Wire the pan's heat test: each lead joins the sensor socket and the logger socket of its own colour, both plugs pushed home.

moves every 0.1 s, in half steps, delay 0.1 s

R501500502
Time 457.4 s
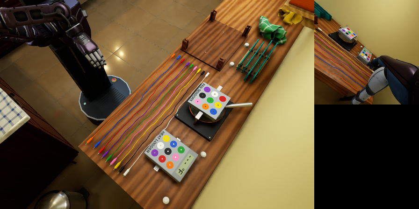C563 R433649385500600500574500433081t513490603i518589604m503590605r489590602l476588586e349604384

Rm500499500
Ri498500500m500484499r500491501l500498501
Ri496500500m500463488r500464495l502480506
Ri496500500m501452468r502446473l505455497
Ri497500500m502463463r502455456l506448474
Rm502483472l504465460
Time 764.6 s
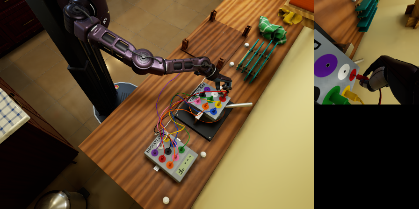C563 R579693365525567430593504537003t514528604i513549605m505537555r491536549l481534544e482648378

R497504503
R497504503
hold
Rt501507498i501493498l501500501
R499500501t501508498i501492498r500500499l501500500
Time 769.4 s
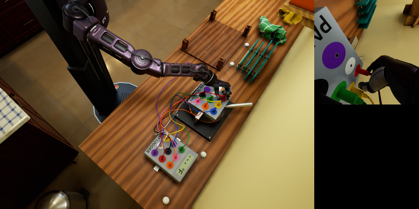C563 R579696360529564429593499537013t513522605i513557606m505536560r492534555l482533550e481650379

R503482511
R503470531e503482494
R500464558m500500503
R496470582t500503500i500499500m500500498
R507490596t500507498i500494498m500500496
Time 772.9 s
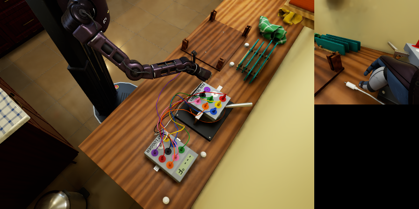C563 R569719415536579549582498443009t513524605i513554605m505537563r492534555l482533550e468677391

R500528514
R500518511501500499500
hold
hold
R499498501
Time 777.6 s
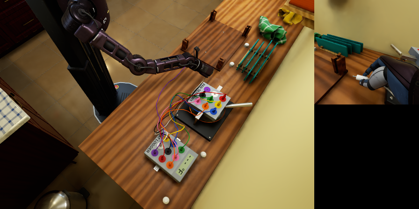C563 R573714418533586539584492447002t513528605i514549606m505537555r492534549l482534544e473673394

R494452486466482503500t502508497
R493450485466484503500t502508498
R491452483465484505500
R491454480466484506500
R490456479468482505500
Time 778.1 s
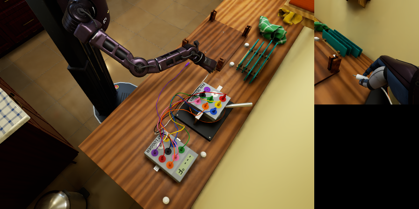C563 R571702413525596515592481465002t515528605i514549606m505537555r491535549l482534544e476667387

R487458476468482505500
R484458473466484503500
R483462475465484505500
R483466472465482505500
R480468469468482505500
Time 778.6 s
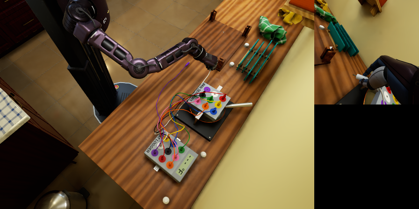C563 R567692404521597488597477487002t515528605i514549606m505537555r491535549l482534544e476661380

R480470469468484505500
R481472465465484505500e497472466
R485474463465482505500
R487476462468482505500i501491497
R492480459468484505500i501492497
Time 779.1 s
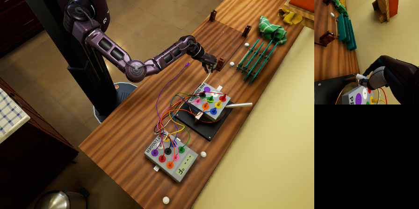C563 R563685393521590462598481509002t515528605i514549606m505537555r491535549l482534544e474655371

R498486459465484505500l500500501
R506492459465484505500t500508498
R513500457468484505500
R516504460469484503500
R519508463469484503500
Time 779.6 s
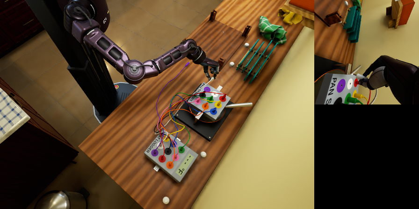C563 R565684381525576440596491528002t515528605i514549606m505537555r491535550l482534545e474651368

R518514467472486503500
R515518470477488503500
R511522474487494502500
R508524480494498500500
R504516490
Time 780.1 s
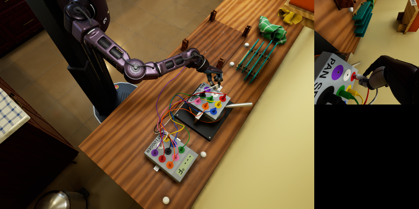C563 R570689372529566430593498537002t515528605i514549606m505537555r491535550l482534545e474651369

hold
hold
Rt499508498
hold
hold
hold
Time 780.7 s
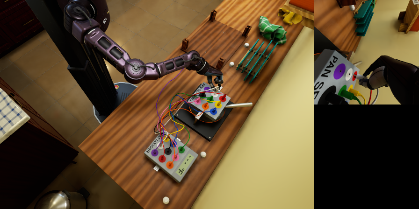C563 R570690372529565430593498537002t515528605i514549606m505537555r491535550l482534545e474652369

R500500503499500504500
R500502503496500507500
R499504504496498510500
R499504504496498510500
R499500504497500506500
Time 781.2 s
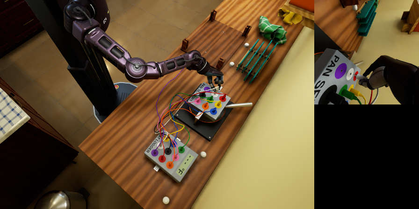C563 R570691372526565429593504537002t515528605i514549606m505537555r491535550l482534545e476651371

hold
hold
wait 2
R499502501
R499506501
R497506503
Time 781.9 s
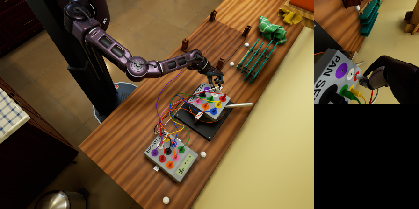C563 R570691372524565428593506537002t515528605i514549606m505537555r491535550l482534545e476651371

R497506503
R497506503
R499506501
R499504501
hold
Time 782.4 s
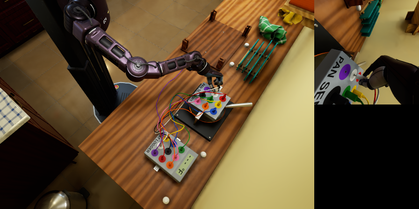C563 R570693372524565428593506537002t515528605i514549606m505537555r491535550l482534545e476652372

R497502503
Rt499510497i501491497
Rt500511496i502490497m500501499r500500499l500501499
Rt500512496i502489496r500501498
Rt501515494i503485494
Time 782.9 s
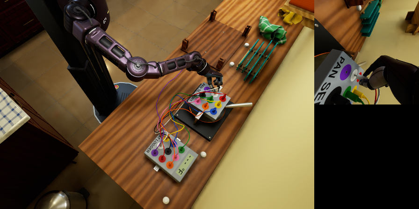C563 R570693372524565428593506537002t514529605i514549606m505537555r491535549l482534545e476652372

R499502501t502522491i504477490m500500499l501500499
R499506501t502524489i504475488
R499510501m500500499r500500499
R499512501m500500499l500500499
R497512500
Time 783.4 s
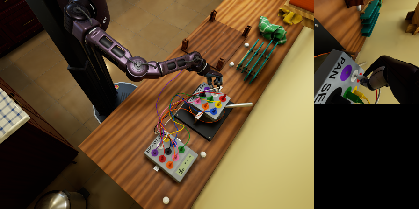C563 R570694372525565428593506537001t513530604i513549606m505538554r491536548l482535543e476652372

R497510500
R497508500
hold
hold
hold
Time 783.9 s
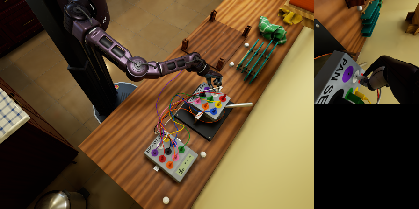C563 R570695372525565428593506537001t513530604i513549606m505538553r491536547l482535543e476653372

Rt505523490
hold
hold
R499500499
R500494500t503518493i503481492
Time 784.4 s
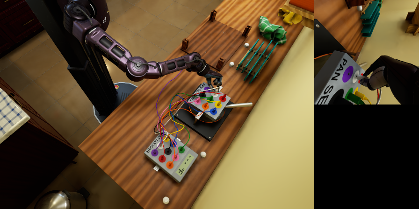C563 R570695373525565428593506537001t513530604i513549606m505538553r491536547l482535543e476653372

Rt500506498i501493498
Rt499499500i499501500
Rt498497500i496503500
Rt499495500i498505500
Rt499492500i499508499m500499504r500500501l500499503
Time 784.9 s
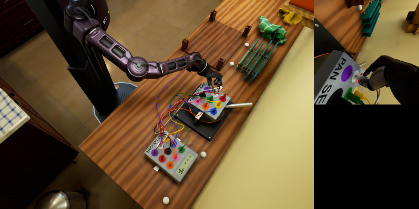C563 R570695372524565428593506537005t514527605i513551606m505538553r491536547l482535543e476652372

Rt499494500i499506499r500498505
Rt500497500i500503499m500499507r500499504l501499505
Rl501499502
Rm500500504r500498503l500500501
R497496500r500498503l500500501
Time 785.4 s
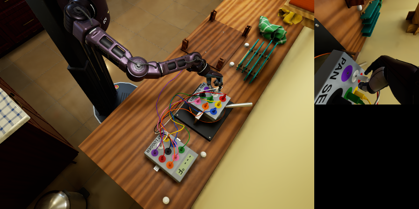C563 R570695372524565428593506537013t513521605i513557605m505536560r491535551l482533547e476652372

R500494489501500496500m500500502
R500492475501500493500
R495494468500500492500r500501501l500500501
R492496470500500492500l500500501e485496478
R494504483r500501501l500500501
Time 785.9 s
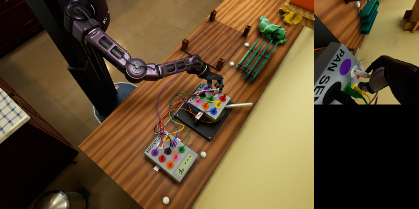C563 R570694367527564429593502537013t513521605i513557605m505536562r491533554l482533548e474652369

R496512490l501500501
R497518497m500500501
R497522500
R500526503t499500500l500500501
R501532504
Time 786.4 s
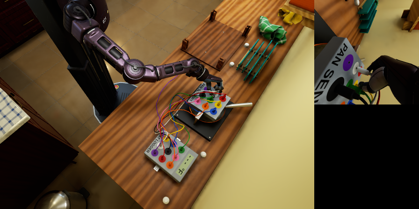C563 R570695366529564429593499537012t513522604i513557605m506536560r491534555l482533549e474653369

R500534503
R500534500m499501504
hold
Rm499500506
hold
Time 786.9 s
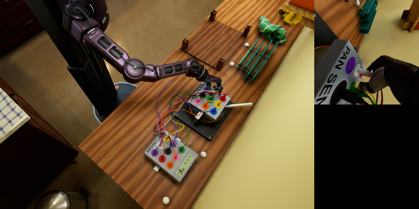C563 R570696367529564429593498537013t512522604i513557605m505537559r491534555l482533550e474654370

Rm500500507
Rm500500506
hold
R501526496m499501506
R501514496m499501507
R501498499
R503482511501502501500
R503470528506504500500
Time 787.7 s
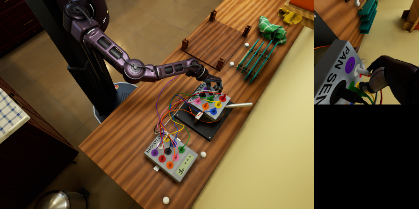C563 R570695367529565429593500537012t512522604i513557605m504536564r491534555l482533550e474653369

R499466544516510498500m500500503
R490474554525514497500m500500501
R487488557530516495500m500500499
R490500560532516495500t501502500i500497500m501500495
R495508559535516495500t500505499
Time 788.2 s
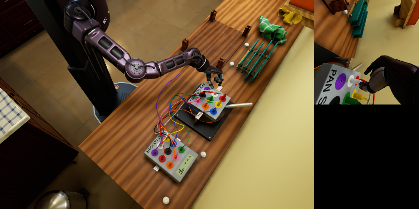C563 R569690379524577441596491526012t512522604i513557605m505537567r491534555l482533550e475654372

R495514559535518495500t500502500
R494518558532518495500t500504499i500497499e506516523
R495518557532518495500t500498500i500501500
R494520555534518494500t500504499i500496499m500500499
R491522555535518495500t501508498i501492498m500500497r500500498l500500498
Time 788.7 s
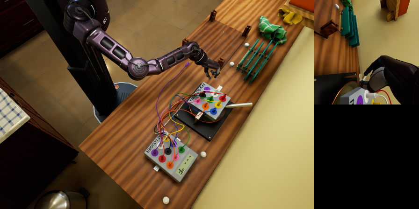C563 R568695395519591464598481505007t513526604i513554605m505536563r491534555l482533550e476659378

R487522554534516494500t501512497i501488497l501500498
R483522553534516494500i501491497m500500497r500500497
R475524551535516495500t499492502i499507502m500500502r500500502l500500501
R471524550534518497500m500500502r500500502
R468524547532518495500
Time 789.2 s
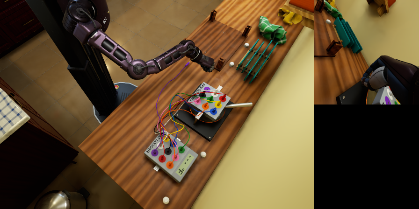C563 R564702409521598492596478483000t513531603i514548604m506536560r492534554l482533549e473668383

R467524546534518494500m500500501
R463524545534516494500
R461524543532516495500e468536505
R458524540535518495500e463536506
R457524539535518495500e458540509
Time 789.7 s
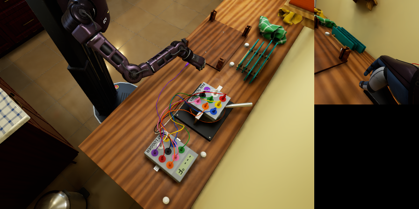C563 R555708422526595518591482462008t512524604i513554605m506536562r492534555l482533550e464678385

R457524539534518494500e455542512
R457526539532516495500
R458528540534516497500
R461530537532516495500
R467534535527514495500
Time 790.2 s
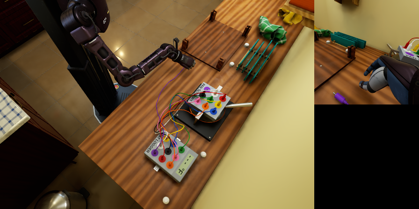C563 R544715432535584542582494444008t512524604i513554605m506536562r492534555l482533550e452689389

R474534533521510495500
R485536527513506498500
R495532520
R500520511
R500508506500500500500
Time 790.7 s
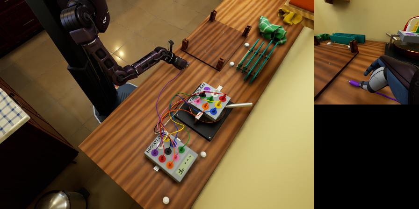C563 R540723439540577550578500438008t512524604i513554605m506536562r492534555l482533550e446693395

hold
hold
hold
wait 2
R506508508
R512516517
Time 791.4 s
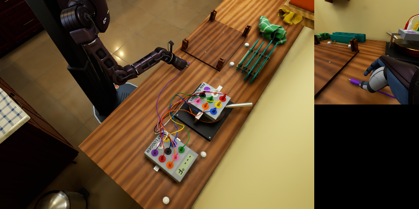C563 R540724439540577550578500438008t512524604i513554605m506536562r492534555l482533550e447693396

R515520522500502500500
R516520521
R513524515
R507526513
R502522507
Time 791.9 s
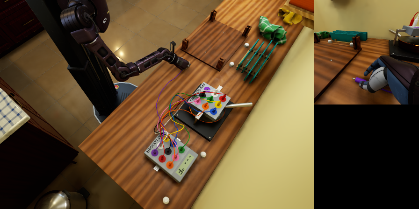C563 R544730444540577550578500437008t512524604i513554605m506536562r492534555l482533550e449693402

R500518503
Re503498500
hold
R499504501
hold
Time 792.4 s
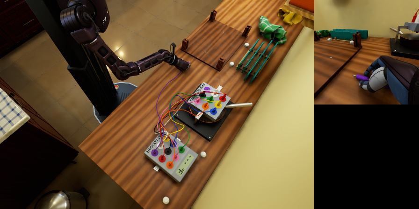C563 R544732444540576550578500437008t514525604i513554605m506536562r492534555l482533550e450693403

Rt499504500i500497500
hold
Rt499505500i500496500
Rt499505500i500496500
Rt499505500i501496500
Rt499501500i500499500
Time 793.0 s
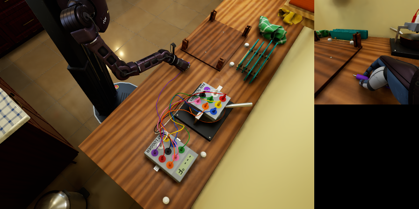C563 R544732444540576550578500437003t514528605i513551606m506536562r492534555l482533550e449693403

Rt499506498i501494498
Rt499511496i501489496m500500497r500500498l501500498
Rt500514495i502486495
Ri502488495r500500497
R499500501t500514495i502487495m500500497l501500498
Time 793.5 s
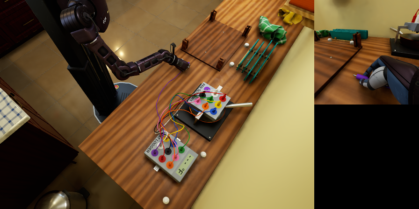C563 R544732444540576550578500437001t514529605i513550605m506537560r492534554l482533548e449693403

R499490501r500500498
R499476501t500511496i502489496m500500497r500500498l500500498
R500464500t500507498i501493498m500500497r500500498l500500498
R499466501t500506498i501494498r500500498
R500482503m500501498r500501498l500501499
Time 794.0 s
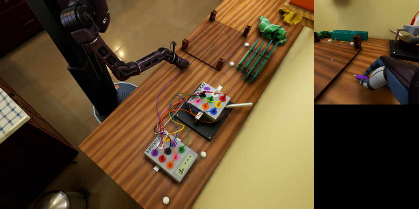C563 R544727444540577550578500437002t513529604i513550605m506537556r492533551l482533545e450693401

Rr500501499
Rt501507498i501494499
hold
R500488497497500500500
R503466489494498500500e511490480
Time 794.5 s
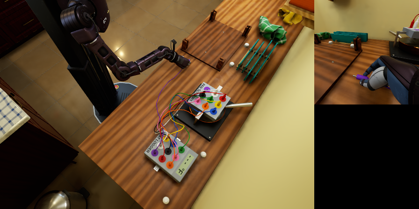C563 R544726444540577550578500437003t513529604i513550606m506538554r492534549l482534545e450692401

R504452482487494502500i501494498m500500501r500501500e519484469
R505450480477488503500
R505450480472484503500
R507448479468484505500
R507450476466484506500
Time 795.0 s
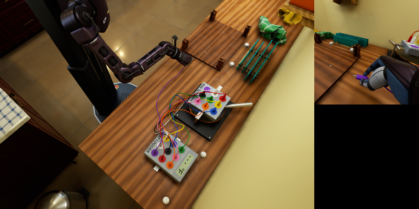C563 R545714438534585539583491445003t513529604i513550606m506538555r492535549l482534545e457687393

R507448473466482506500
R507450470466482506500
R506454467468482505500
R506456467466482503500e529460467
R505458466465482505500
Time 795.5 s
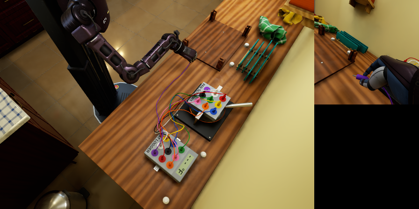C563 R547701429526595516591481464003t513529604i513550606m506538555r492535549l482534545e465678386

R506458462466482506500
R505462460466482506500e521458467
R505466457466482506500e522444457
R506470456468484505500t502507498e522438454
R506472453468484505500e515446462
